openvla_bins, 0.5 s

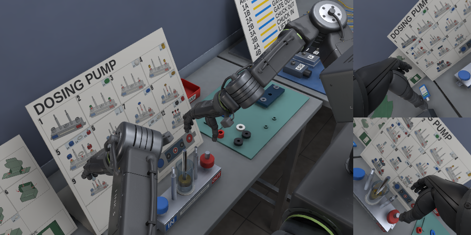R 65 42 1063, -1 74 67, -88 -32 34, 65, tips 12 0 104, 18 78 106, 3 78 105, -11 79 102, -23 79 90. L -127 132 813, 2 75 66, 76 41 -50, 81, tips 13 10 103, 18 -89 104, 3 -90 105, -11 -90 102, -24 -88 86. Base. Camera 934, -2 -75 -66

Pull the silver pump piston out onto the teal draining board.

102 149 97 128 125 126 207 128 128 128 128 128 128 128 128 128 128 128 128 128 128 128 128 128 128 128 128 128 255 128 128 128 128 128 128 128 128 128 128 128 128 128 128 128 128 128 128
